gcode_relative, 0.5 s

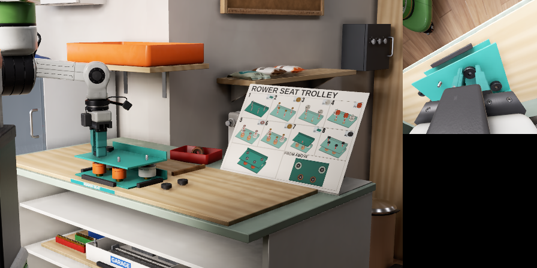R 674 -175 90, 0 0 -100, 90 43 0, 27. Base. Camera -1092 -309 449, 98 -9 -17, -9 -100 0

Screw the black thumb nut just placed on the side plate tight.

G91 G1 X0.0 Y0.0 Z0.0 A0.0 B0.0 C-1.6 S41.8
